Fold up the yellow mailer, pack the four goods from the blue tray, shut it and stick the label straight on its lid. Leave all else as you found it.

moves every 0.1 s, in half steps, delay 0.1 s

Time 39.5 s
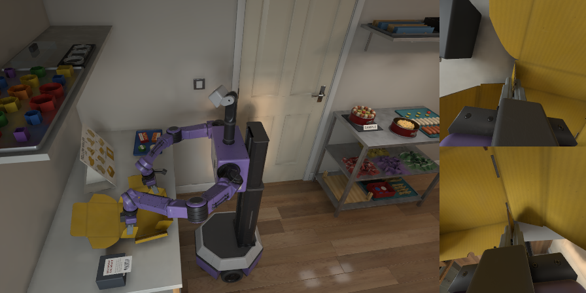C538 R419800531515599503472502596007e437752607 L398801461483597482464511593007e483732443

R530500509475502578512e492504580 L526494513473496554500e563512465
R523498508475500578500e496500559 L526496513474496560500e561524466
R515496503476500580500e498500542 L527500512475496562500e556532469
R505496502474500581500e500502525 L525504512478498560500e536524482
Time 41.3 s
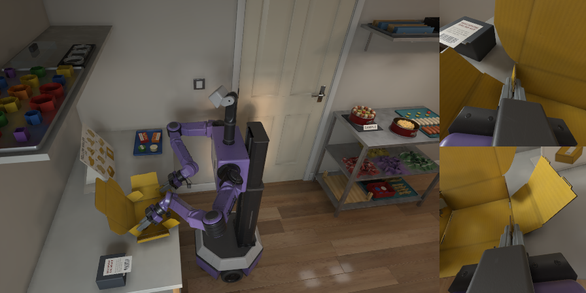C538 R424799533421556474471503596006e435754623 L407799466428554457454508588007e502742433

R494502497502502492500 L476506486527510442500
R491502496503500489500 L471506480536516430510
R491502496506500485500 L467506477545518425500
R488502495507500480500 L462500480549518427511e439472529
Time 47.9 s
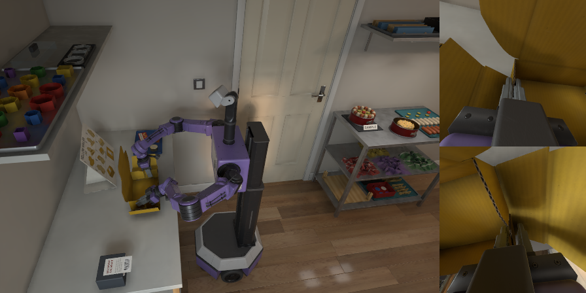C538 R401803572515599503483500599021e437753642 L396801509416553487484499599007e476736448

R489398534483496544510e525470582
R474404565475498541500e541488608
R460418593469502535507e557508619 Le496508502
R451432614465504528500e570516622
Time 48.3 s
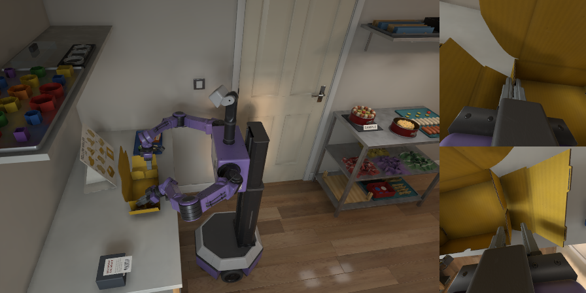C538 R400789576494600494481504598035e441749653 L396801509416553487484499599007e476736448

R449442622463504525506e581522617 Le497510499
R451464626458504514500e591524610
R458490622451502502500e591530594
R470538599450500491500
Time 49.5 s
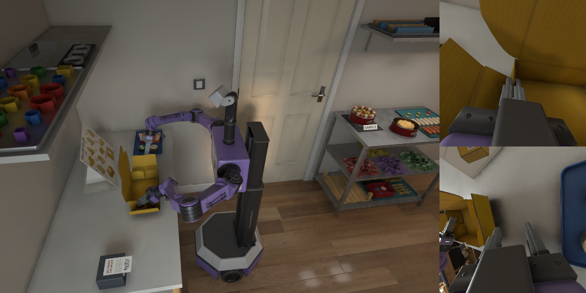C538 R389795608485582445483553583051e467760683 L396801509416553487484499599007e476737447

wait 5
R496502497
hold
hold
hold
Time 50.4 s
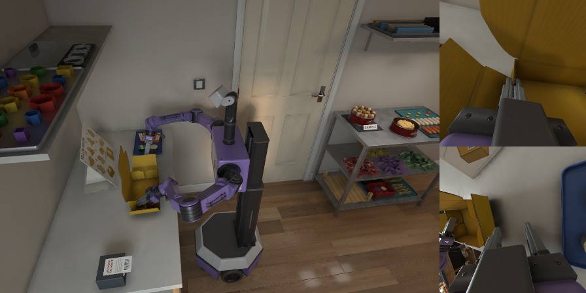C538 R389795607485582445483553583051e466760683 L396801509416553487484499599007e476737447

R507496450e482512485
R517488402e465514469
R522478378e456512462
R522470387e455502461
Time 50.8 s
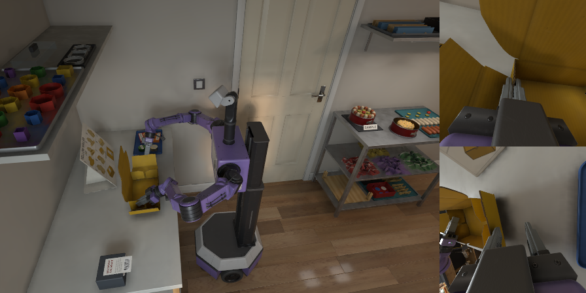C538 R390794599485582445483553583050e464762681 L396801509416553487484499599007e476737447

R520476400e458500461
R517482411503500501500e460500460
R515492416504500503500e461502458
R515502419505502504500e462502457
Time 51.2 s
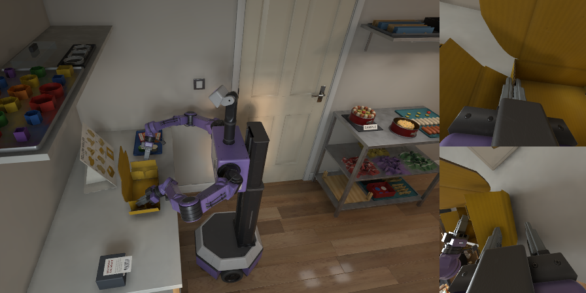C538 R394789582484582446483552584051e456762674 L396801509416553487484499599007e476737447

R514514422503502505500e469508460
R513522429503502505500e475514463
R511528446504502507500e482512471
R507528464507502508500
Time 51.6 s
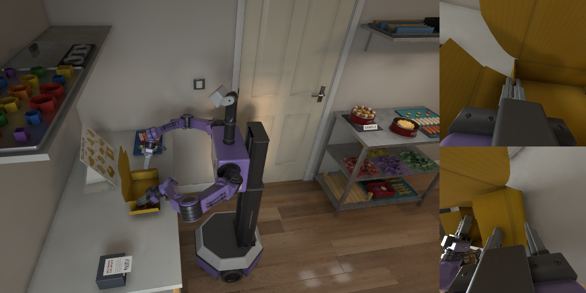C538 R396791570481583448483549585051e451763668 L396801509416553487484499599007e476737447

R502526483508504510500
R498524496511504512500
R489526497523506517500
R483534494535506522493
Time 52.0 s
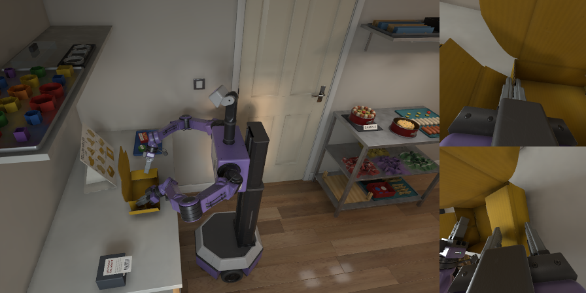C538 R397795567475584452482544588051e449764665 L396801509416553487484499599007e476737447

R480538493541506525500e469494453
R479540495541506528495
R482540501537506530500
R483538502533504527494
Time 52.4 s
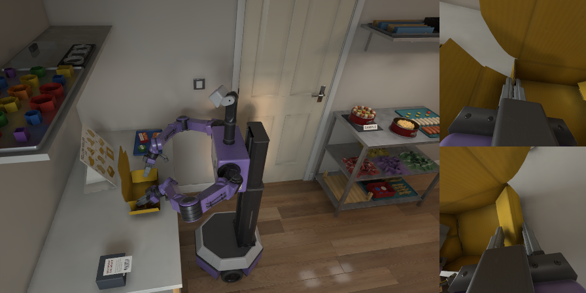C538 R394801566461588473480521596040e445763659 L396801509416553487484499599007e476737447

R482534505530502525500
R483528507523502521493
R482518512514500517500
R484514513507500512470
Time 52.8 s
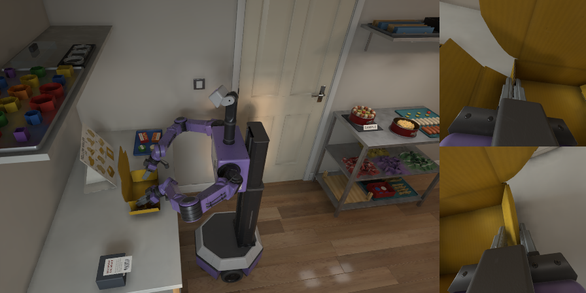C538 R392805566449585487480503598029e443762654 L396801509416553487484499599007e476737447

R485510515
R492510507
hold
hold
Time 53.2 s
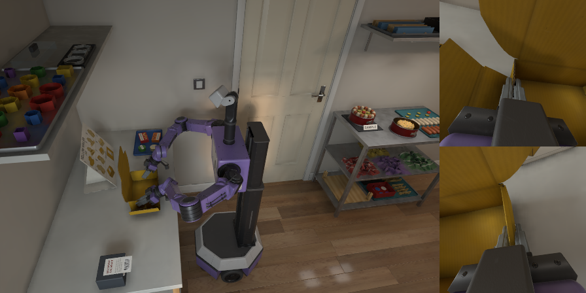C538 R391806568445583488479501598014e443763655 L396801508416553487484499599007e476737448

hold
R492510502
Re501510497
hold
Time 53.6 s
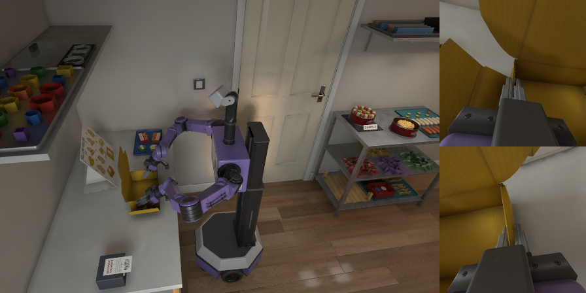C538 R391806568445583488479501598013e443763655 L396801508416553487484499599007e476737447

L497512499497500499516
hold
hold
hold
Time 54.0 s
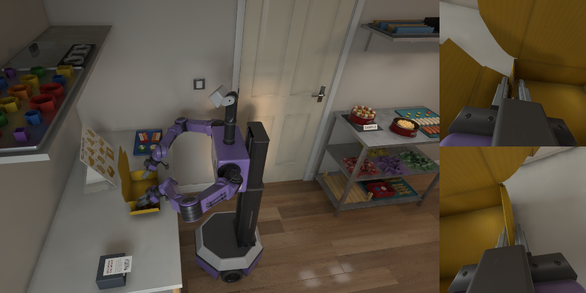C538 R391806568445583488479500598013e443763655 L396801509416553487484500599023e476737448

L499504498501498493500
L504488498503496473500
L510464497509494450503
L521438493513494429500
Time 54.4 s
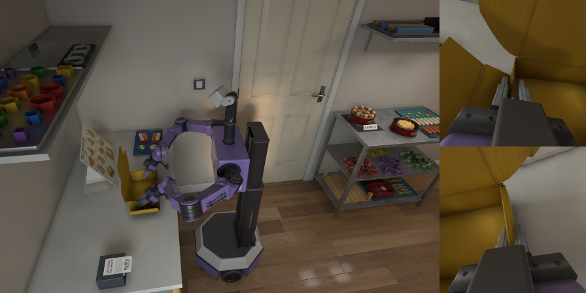C538 R390806568445583488479500598013e443763655 L396800508422561487483500599023e476736448

L534422483521496422510e534440495
L548422451528500434500e567474461
L556430416534504454508e602510432
L562438386537504468500e626540419
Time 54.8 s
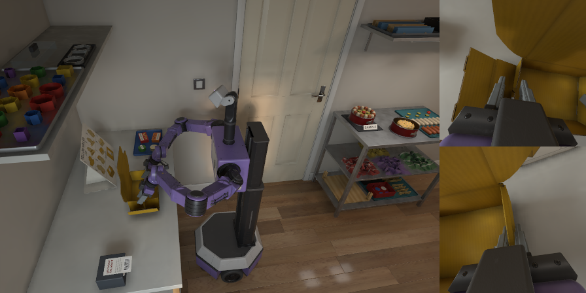C538 R390806568445583488480500598012e443763655 L402788503451587494480496598042e482726446

L565446373539504476506
L559464367545506482500
L550488372550506486503
L536534391555506492500
